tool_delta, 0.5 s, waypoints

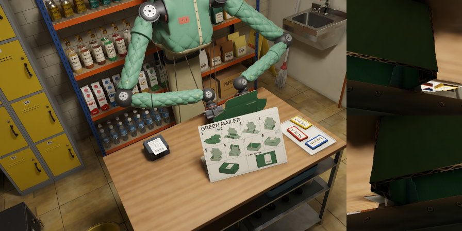R 94 1225 1375, 21 79 -57, 93 1 35, 9. L 304 1225 1455, 22 79 -57, 93 0 36, 9. Base. Camera 2058, -9 62 78, 99 15 0

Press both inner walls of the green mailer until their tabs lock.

R504501504499500500497 L515499519500499500497 B500500500
